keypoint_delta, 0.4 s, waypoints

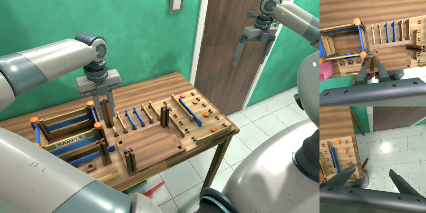R 438 449 807, 0 100 0, 98 0 19, 128. L -190 487 481, -1 100 -1, 89 1 45, 30. Camera 713, 1 68 73, 100 -1 0

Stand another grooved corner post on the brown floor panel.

R500500500 L520600517475500489527501515
